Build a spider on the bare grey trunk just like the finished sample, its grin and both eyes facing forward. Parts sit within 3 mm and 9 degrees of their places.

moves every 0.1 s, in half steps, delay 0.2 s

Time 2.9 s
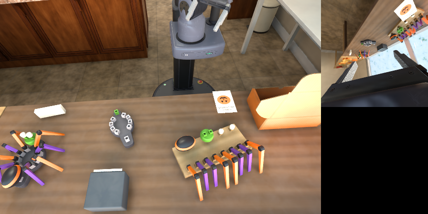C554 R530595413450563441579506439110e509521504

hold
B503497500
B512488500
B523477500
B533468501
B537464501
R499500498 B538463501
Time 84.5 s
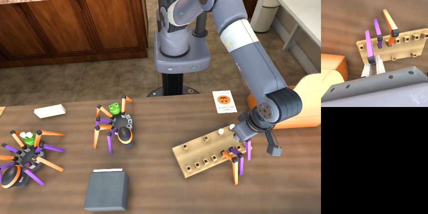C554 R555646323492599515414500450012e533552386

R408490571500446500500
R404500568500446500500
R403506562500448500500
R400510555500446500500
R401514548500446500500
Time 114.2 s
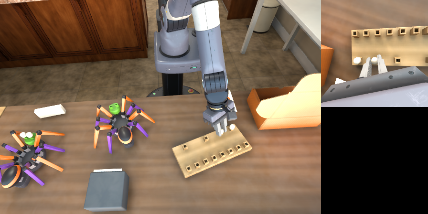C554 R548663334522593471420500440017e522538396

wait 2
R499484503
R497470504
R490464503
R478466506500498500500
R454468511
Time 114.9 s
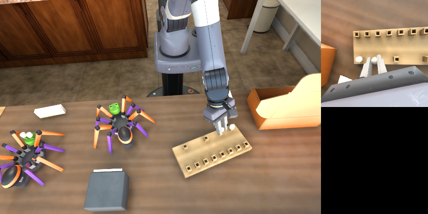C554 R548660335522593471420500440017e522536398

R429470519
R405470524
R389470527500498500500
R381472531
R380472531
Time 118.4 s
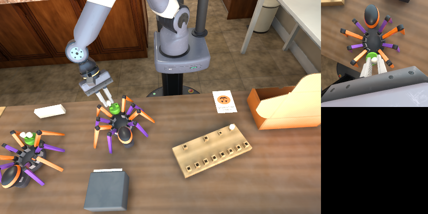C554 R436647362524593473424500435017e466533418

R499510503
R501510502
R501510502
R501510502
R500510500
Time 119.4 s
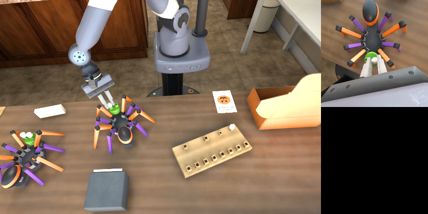C554 R436651362523593472424500436017e465535417

hold
R501504502502500499510
R501504502502500499508
R503504501500500500500
R502500499
hold
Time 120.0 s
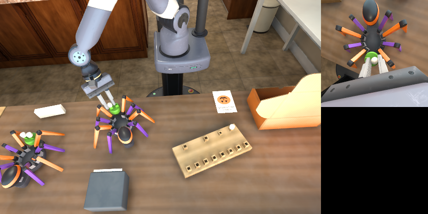C554 R436652363524593472424500436025e465535417

hold
hold
R501486502
R501472502
R509464500499498503500
R521462497496496506500
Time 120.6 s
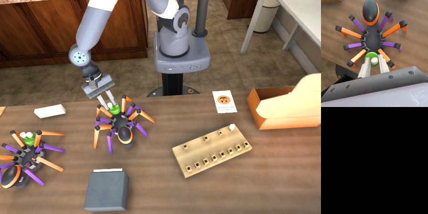C554 R436650362524593472424500436025e466534418

R546470493493492512500
R568480489491488518506
R592488484491484522500
R609494481491480527500
R617500479492478526500
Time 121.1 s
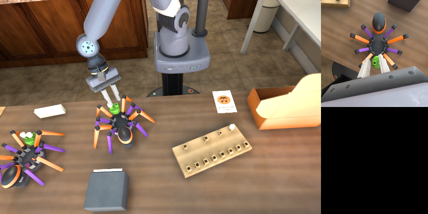C554 R445643361517593469428490432031e476527422

R619504480493476523500
R617506481497476517500
R618508478501476515500
R618512478503474512500
R619514480504474509500
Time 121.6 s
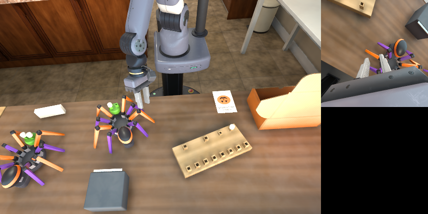C554 R476643355503594465448472420031e494522424

R617512479507474505500
R617512479510472502500
R618514478513472496500
R618514478514472493500
R618510477516470488500
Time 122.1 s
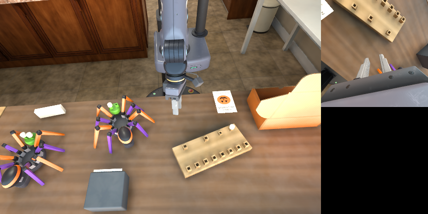C554 R509646349503596471471473408031e507523418

R618508478517470485500
R617508479519470480500
R614506478519470475500
R599504479517472476500
R581502483514478478500
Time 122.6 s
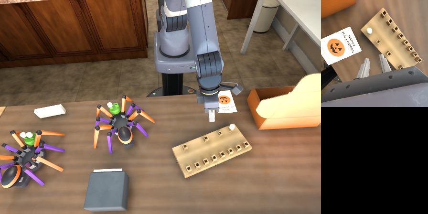C554 R544650343521597491498491400031e519532403

R555500489509486482500
R529500495506492488500
R511500499
R500498500501500497500
hold
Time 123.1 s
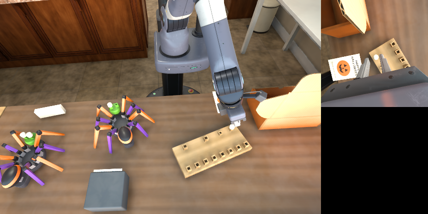C554 R560651340535594504513500401031e523538397

hold
R498500501
hold
hold
hold
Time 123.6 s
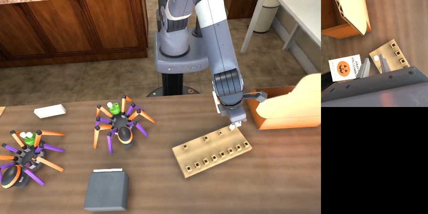C554 R560651340535593504513500401031e523538397

hold
R496498502
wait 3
R499508503
R498520501
R500532500
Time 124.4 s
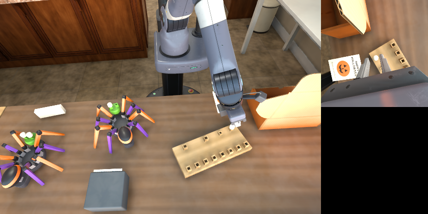C554 R560651340535593504512500401031e522538396

R498538501
R499538503
R498534501
R498524501
R498514501500500500469
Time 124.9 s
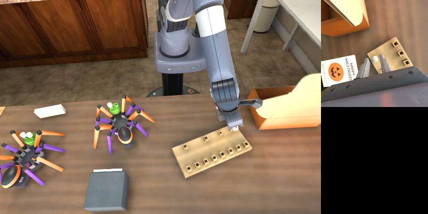C554 R560660340535593505513500401031e524543391

R499506503
hold
hold
hold
hold
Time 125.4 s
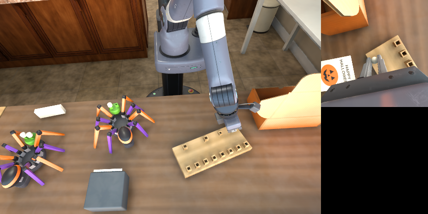C554 R560663340535593505513500401018e524544390

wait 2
R498484501
R496470502
R490464503
R478468506
R452470512
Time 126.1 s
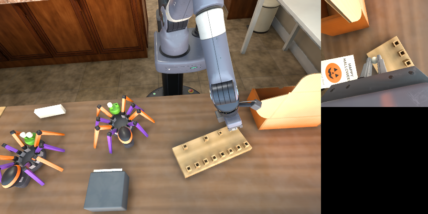C554 R560660340535593505513500401017e524542392

R425472519
R400474524500498500500
R382474528
R373474530500498500500
R371476531500496500500
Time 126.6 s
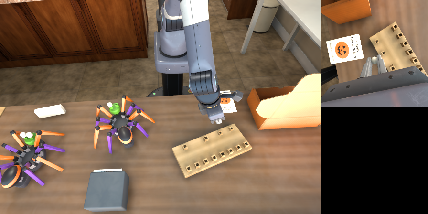C554 R538651344536593505513500401017e511534399

R374478530
R373476528
R372478529501498502500
R372478529
R372480529501498502500
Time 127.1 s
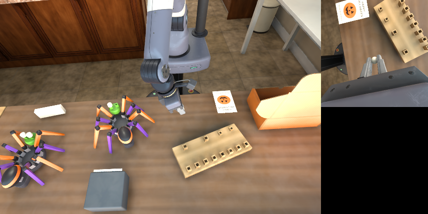C554 R503645352536593505515500401017e495530407

R372484529
R372488529500496500500
R372492529
R373498528
R379504525501498502500
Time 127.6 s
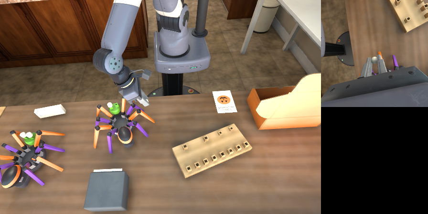C554 R468641360536593506517499402017e480531411

R391510523
R414514519
R443514512
R468514507
R488514503
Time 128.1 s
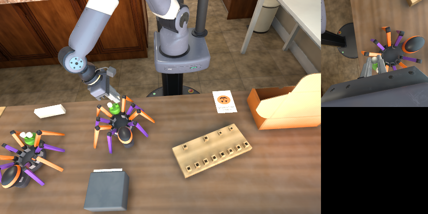C554 R443644366536593507518500402017e467537411

R498512501
hold
R500502500
hold
hold
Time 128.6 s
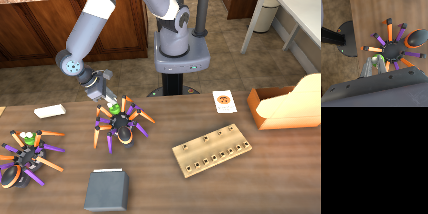C554 R441646366535593507518500402017e465538410

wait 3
R504500500
hold
hold
R501498502
hold
hold
R499502503498498501500
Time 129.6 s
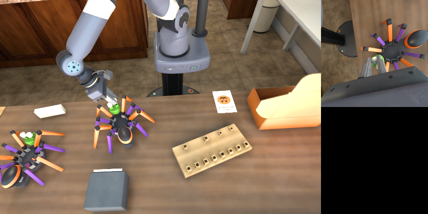C554 R441646366535593507518500402017e465538410

R497506504
R496510502499500503500
R498512501
R501510502
R501510502
R501512502
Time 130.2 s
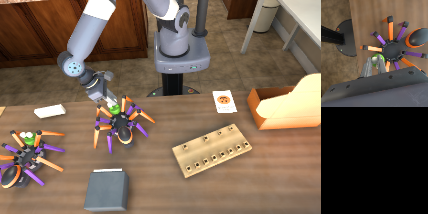C554 R441649366534594506519500402017e465539410

R500516500
R502520499
R502522499
hold
hold
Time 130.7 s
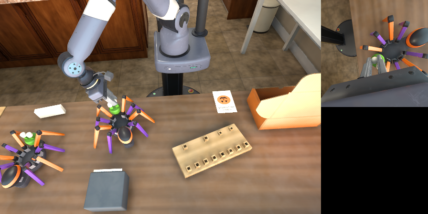C554 R441649366534594506519500402017e464539409

hold
R502518499
R502514499
R502508499
R502504499
R502500499
R500498500
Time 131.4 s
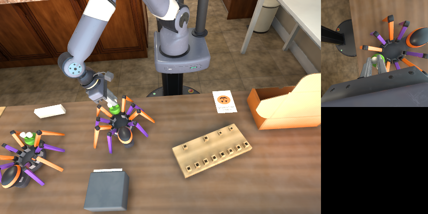C554 R441649366534594506519500402017e465539409

R501496502
hold
hold
hold
R501494502
R501488502499500503500
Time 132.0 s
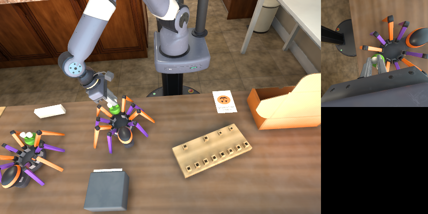C554 R441649366534594506519500402017e465539410

R500486500496500520500
R500488500493502537500
R500490500493502546500
R501496502492500544500
R501502502495500527500
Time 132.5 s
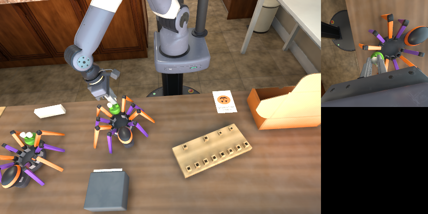C554 R441646366517599503518500402017e471534412

R500504500498500510500
R500504500
hold
hold
hold
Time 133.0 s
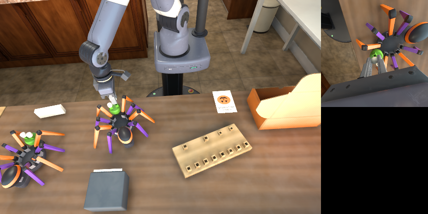C554 R441647366500600500518500402017e477530415

R498506501501500502500
R498512501501502502500
R500514500
R500512500
R501510502
R501512502
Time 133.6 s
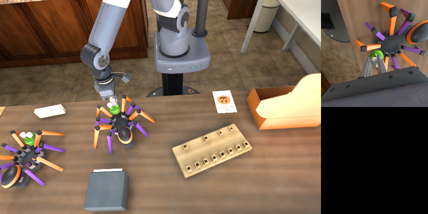C554 R441649366500600500517500402017e476531414

R501516502
R501522502
R501526502
R500528500
hold
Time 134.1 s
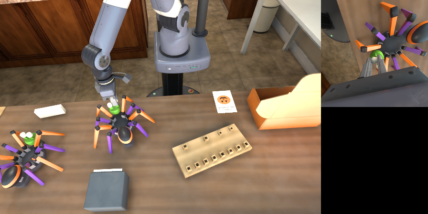C554 R441650366499600500517500402018e476531413

hold
hold
R498504501
R498500501
R498492501
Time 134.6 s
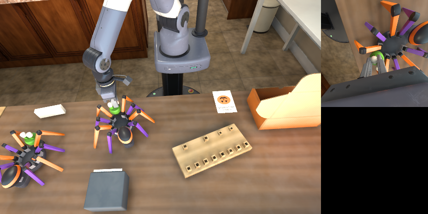C554 R441652366500600500517500402017e475532412

R501486502
R501484502
R500490500
R500494500
hold
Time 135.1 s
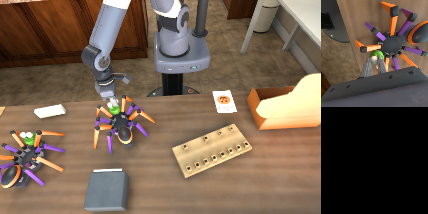C554 R441650366499600500517500402017e476531413

hold
hold
R500500500498500505500
R498500501498500510500
R498498501497500512500
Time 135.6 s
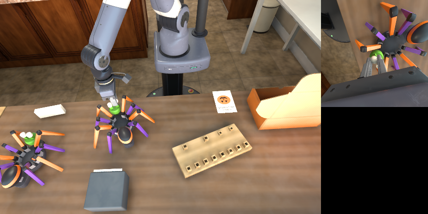C554 R441650366498600500517500402017e477531414

R498498501497500512500
R500500500
hold
R500506500
R501510502
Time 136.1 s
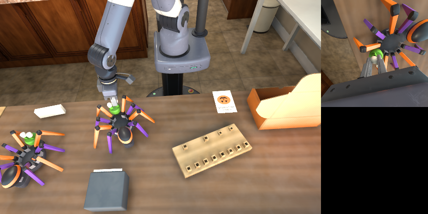C554 R440649366490600498517500402017e479529414

R501510502
R501510502
R501510502
R501508502
R498506501
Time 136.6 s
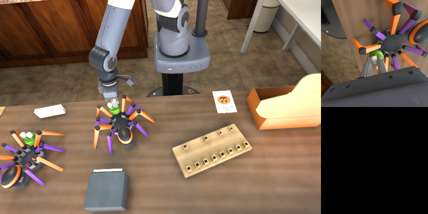C554 R440652366491600498517500402017e478530413

hold
hold
R500506500501502502510
R500506500501502502508
R501504502500500500500
hold
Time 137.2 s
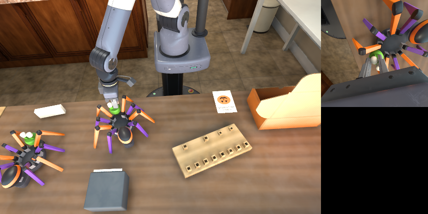C554 R440653366490600499517500401026e478531413

hold
hold
R500476500496506502500
R499454498492514502540
R500444496484530503540
